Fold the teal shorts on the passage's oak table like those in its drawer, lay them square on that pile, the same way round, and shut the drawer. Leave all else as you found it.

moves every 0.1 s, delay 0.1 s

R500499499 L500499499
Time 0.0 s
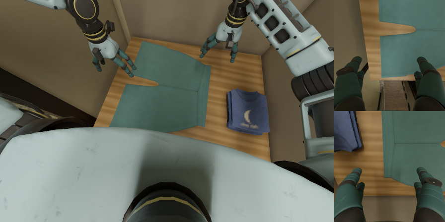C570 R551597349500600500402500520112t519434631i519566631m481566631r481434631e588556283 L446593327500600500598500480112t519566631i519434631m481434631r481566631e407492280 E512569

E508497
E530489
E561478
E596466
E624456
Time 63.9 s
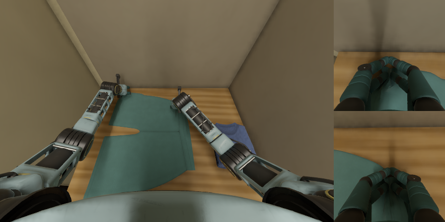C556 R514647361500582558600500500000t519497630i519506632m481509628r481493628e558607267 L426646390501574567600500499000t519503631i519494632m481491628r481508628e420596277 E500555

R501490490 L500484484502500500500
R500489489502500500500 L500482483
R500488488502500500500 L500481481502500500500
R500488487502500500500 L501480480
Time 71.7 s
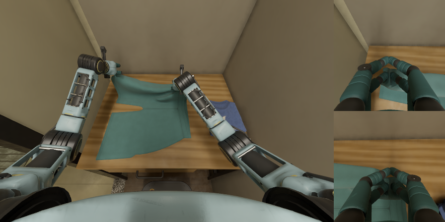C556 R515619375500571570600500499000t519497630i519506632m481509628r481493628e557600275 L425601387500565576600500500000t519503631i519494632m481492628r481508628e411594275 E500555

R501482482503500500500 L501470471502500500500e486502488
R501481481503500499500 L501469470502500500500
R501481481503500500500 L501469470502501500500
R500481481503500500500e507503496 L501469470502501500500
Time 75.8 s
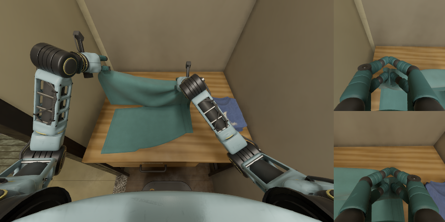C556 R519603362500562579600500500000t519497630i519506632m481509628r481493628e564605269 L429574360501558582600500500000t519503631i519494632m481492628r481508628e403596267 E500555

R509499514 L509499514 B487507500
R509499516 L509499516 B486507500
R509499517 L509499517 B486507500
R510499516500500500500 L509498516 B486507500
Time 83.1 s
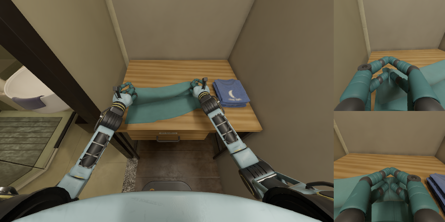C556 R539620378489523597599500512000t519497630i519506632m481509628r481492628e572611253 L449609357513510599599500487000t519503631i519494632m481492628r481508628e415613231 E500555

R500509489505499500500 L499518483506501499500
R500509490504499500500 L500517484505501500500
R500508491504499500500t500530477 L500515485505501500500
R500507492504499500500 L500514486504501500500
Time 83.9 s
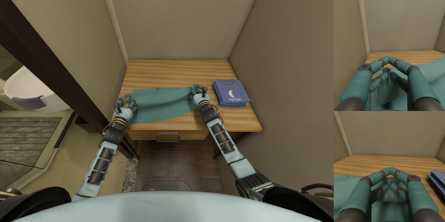C555 R539625373486515598599500514000t519497630i519506632m481509628r481492628e568614245 L449619348516500599599500484000t519503631i519494632m481492628r481508628e426615219 E500555

L500505494502500500500
R500501497 L500503496
R500500498501500500500
hold
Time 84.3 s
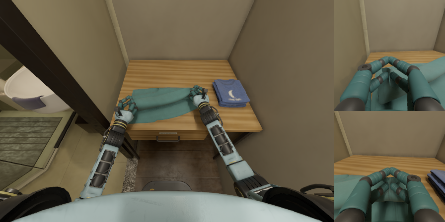C555 R539626372486514598599500514000t519497630i519506632m481509628r481492628e567615244 L449620347516499599599500484000t519503631i519494632m481492628r481508628e429615217 E500555

hold
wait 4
R499499499
hold
hold
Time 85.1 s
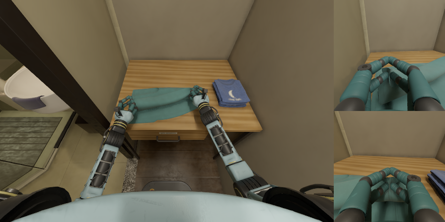C555 R539626372486513598599500514000t519497630i519506632m481509628r481492628e566615244 L449620347516498599599500484000t519503631i519494632m481492628r481508628e429615217 E500555

hold
L500499499501501500500
R500499500501499500500 L500499501
R500498501 L500498503502501500500
R501498503 L499497505
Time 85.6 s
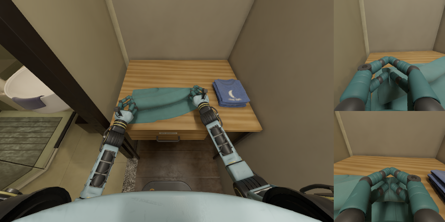C555 R539626373485513598599500515000t519497630i519506632m481509628r481492628e566615244 L449620348516497599599500484000t519503631i519494632m481492628r481508628e429615218 E500555

R501497504502500501500 L500496507502500500500
R501497504 L500495509503499499500
R500496505503500501500 L500494511503499499500
R500495506503500500500 L500493512504499499500
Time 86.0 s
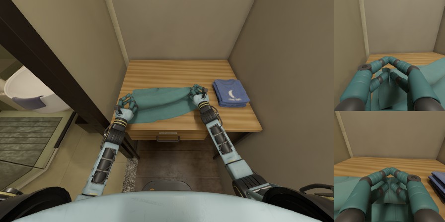C555 R539625374485511598599500515000t519497630i519506632m481509628r481492628e565615246 L449619351516494599599500484000t519503631i519494632m481492628r481508628e430616221 E500555

R500494508504501500500 L500492514504500500500
R500494509504501500500 L500490516504500500500
R500494510504501501500 L500489518505499499500
R501493510505500501500 L500488519505499499500
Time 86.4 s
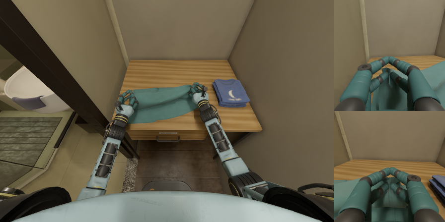C555 R539623377486506599599500514000t519497630i519506632m481509628r481492628e562615248 L449616356516490598599500484000t519503631i519494632m481492628r481508628e432617226 E500555

R501492511505500501500 L500487520505499499500
R501492511505500501500 L500486521505499499500
R500491511505501500500 L500485522505499499500
R500491512505501500500 L500483523506499499500
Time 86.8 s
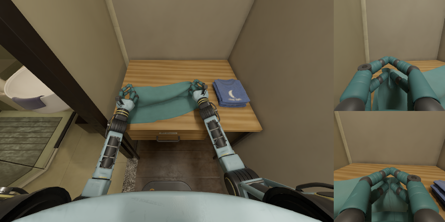C556 R540621381486500599599500514000t519497630i519506632m481509628r481492628e558614251 L449611363514484598599500486000t519503631i519494632m481492628r481508628e435617233 E500555

R500491512505501501500 L501482523506499500500
R500490513505500501500 L500482524505499500500
R500490513505500501500 L500482524505499500500
R500490513505501500500 L500481525505499499500
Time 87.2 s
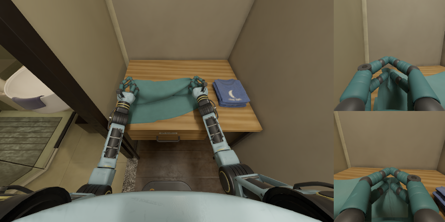C556 R540618386486495599599500514000t519497630i519506632m481509628r481492628e555613255 L449606372513477596599500487000t519503631i519494632m481492628r481508628e438616242 E500555

R500490512505501500500 L501480525505499499500e513494529
R500488512505501500500 L501479525505499499500
R500488512504500501500 L500478525505499499500
R501488512504500501500 L501477524505499499500
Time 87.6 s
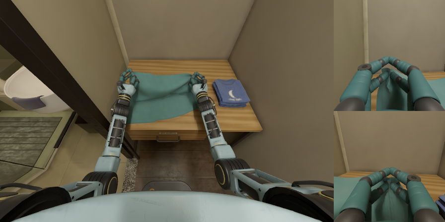C556 R540614390487489599599500513000t519497630i519506632m481509628r481492628e551610260 L449599380512471595599500487000t519503631i519494632m481492628r481508628e442614251 E500555

R500489512504500501500 L500477524505499500500
R500489511504501501500 L500478523504499500500
R500488510504501500500 L500478522504499500500
R500489509503501500500 L500479520503499499500
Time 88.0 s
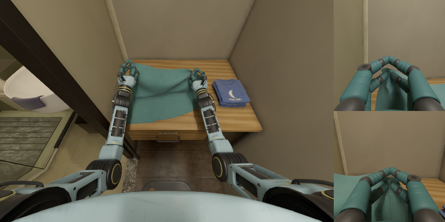C556 R540611394488485598599500513000t519497630i519506632m481509628r481492628e549608264 L449592389511466594599500489000t519503631i519494632m481492628r481508628e444610260 E500555

R500489509503500500500 L501480518503499500500
R500490508503500500500 L501481517503499500500
R500491507503500500500e493491512 L500482516
R500492506 L500484514502499499500
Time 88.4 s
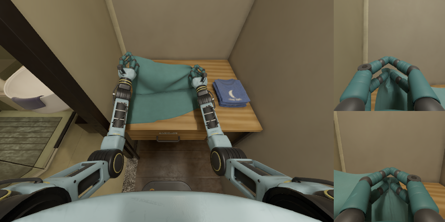C556 R540608398488481598599500512000t519497630i519506632m481509628r481492628e548606268 L449585395510463592599500489000t519503631i519494632m481491628r481508628e445606267 E500555

R500492505502501501500 L500486511502500500500
R500494504 L500489508502500500500
R500495502 L500491506
R501497501501500500500 L500494504
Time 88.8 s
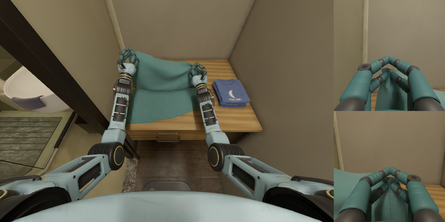C556 R540606399489480597599501512000t519497630i519506632m481509628r481492628e546604270 L449582399510461592599500490000t519503631i519494632m481491628r481508628e446603271 E500555

hold
R501498499
hold
hold
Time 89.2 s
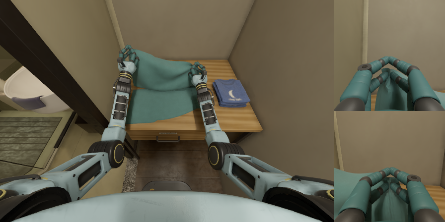C556 R540605400489479597599500512000t519497630i519506632m481509628r481492628e546604270 L449581399510461592599500490000t519503631i519494632m481491628r481508628e446603272 E500555

hold
hold
hold
hold
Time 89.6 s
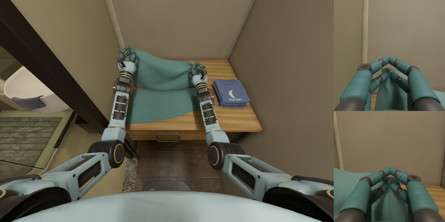C556 R540605400489479597599500512000t519497630i519506632m481509628r481492628e546604270 L449581399510461592599500490000t519503631i519494632m481491628r481508628e446603272 E500555

hold
hold
hold
hold
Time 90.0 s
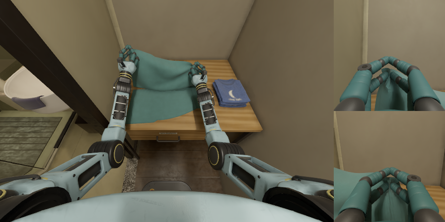C556 R540605400489479597599500512000t519497630i519506632m481509628r481492628e546604270 L449581399510461592599500490000t519503631i519494632m481491628r481508628e446603272 E500555

hold
hold
hold
hold
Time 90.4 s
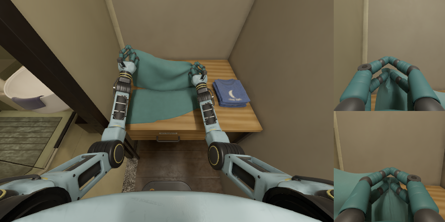C556 R540605400489479597599500512000t519497630i519506632m481509628r481492628e546604270 L449581399510461592599500490000t519503631i519494632m481491628r481508628e446603272 E500555

R500499498 L500500498500499500500
R500499498500501499500 L500501497
R500500497 L500503495501499499500
R500501495 L499505494
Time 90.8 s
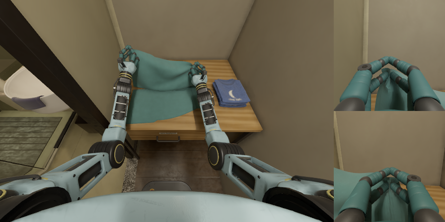C556 R540606400489479597599500511000t519497630i519506632m481509628r481492628e546604270 L449582399509461592600500491000t519503631i519494632m481491628r481508628e446603271 E500555

R500502494 L499508493
R500503493 L500510491
R500503493501500500500 L500512490
R500503492 L500514488501501500500
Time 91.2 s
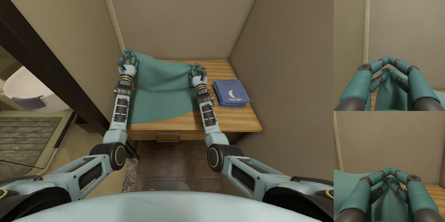C556 R540607398489479597599500511000t519497630i519506632m481509628r481492628e546605268 L449585397508460591600499491000t519503631i519494632m481491628r481508628e447604269 E500555

R500504491 L499515487
R500505491501500500500 L499516486
R500506490 L499516485
R500505490 L500516485501501500500
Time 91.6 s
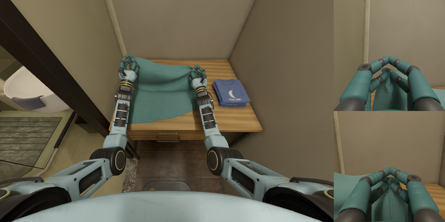C556 R540609395489478597599500511000t519497630i519506632m481509628r481492628e545606266 L449590393509460591599500490000t519503631i519494632m481491628r481508628e447607266 E500555

R500506489501499500500 L500517484
R500506490 L500517483
R501506490 L500517483501501500500
R501506490501500500500 L500516483
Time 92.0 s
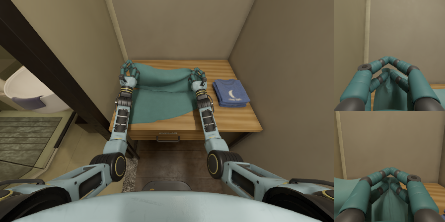C556 R540611392488478597599500512000t519497630i519506632m481509628r481492628e545608264 L449596388510459591599499489000t519503631i519494632m481491628r481508628e447609261 E500555

R501506490 L500515484
R500505491501499500500 L500514484
R500505491501499500500 L500513485501501500500e504503492
R500505492 L500512486e504503493
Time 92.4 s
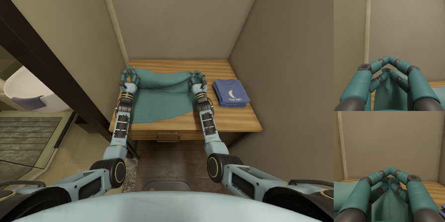C556 R540613390488477597599499512000t519497630i519506632m481509628r481492629e546609261 L449602383511458590599499488000t519503631i519494632m481492628r481508628e447611257 E500555

R500504493 L500510488e503502494
R500503494 L500508490501500500500e501502495
R500502495 L499505492
R500501496501499500500 L500504494
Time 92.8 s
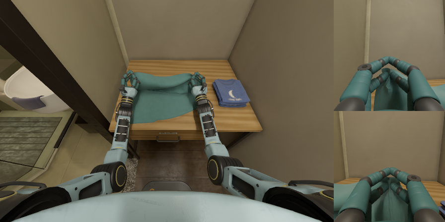C556 R540615388488477596599499513000t519497630i519506632m481509628r481492629e545610260 L449605380511458590599500488000t519503631i519494632m481492628r481508628e448612255 E500555

hold
L500500498
hold
hold
hold
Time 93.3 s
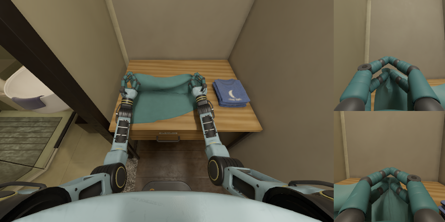C556 R540615388487476596599499513000t519497630i519506632m481509628r481492629e546610260 L449605379511457590599500488000t519503631i519494632m481492628r481508628e448612255 E500555

hold
R500499498500501501500 L500500498
R500500498 L500501497500501501500
R500500497 L500502495
R500501496 L499504493
R500501494 L499505491
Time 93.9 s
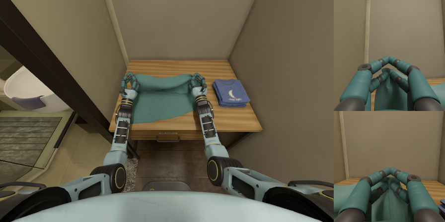C556 R540615387488476596599500513000t519497630i519506632m481509628r481492629e545610259 L449606378512458590599500487000t519503631i519494632m481492628r481508628e448612254 E500555

R500502493499500500500 L500507489
R500502492 L500508487500501500500
R500503491 L500509486
R501502491 L500510485
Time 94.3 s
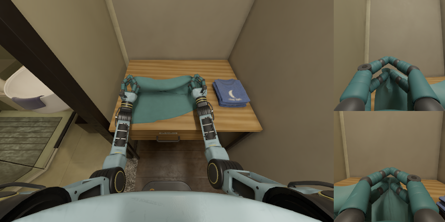C556 R540616385488477597599501513000t519497630i519506632m481509628r481492629e545611257 L448609374513458590599500486000t519503631i519494632m481492628r481508628e447613251 E500555

R500503490 L500511484
R500504489 L500511484
R500504489499500500500 L500511483500501500500
R500504489 L500511483
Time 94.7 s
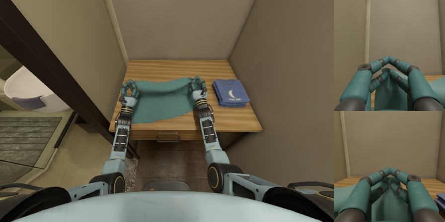C556 R540618382488477597599501513000t519497630i519506632m481509628r481492629e545612254 L448613369513458590599500486000t519503631i519494632m481492628r481508628e447615246 E500555

R500503489 L499511483
R500504488 L500510483
R500504488500499500500 L500509484501501500500
R500503489 L500509484
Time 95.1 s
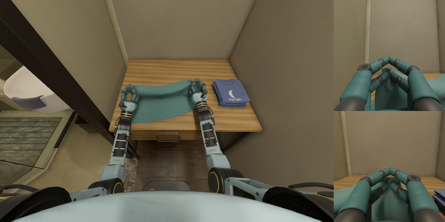C556 R540619379488478597599501513000t519497630i519506632m481509628r481492629e545613250 L448617364514458590599500485000t519503631i519494632m481492628r481508628e447615242 E500555

R500503490499499500500 L500509486
R501503491 L500508487500501500500
R501503491 L500507488
R500502492500499499500 L500505489
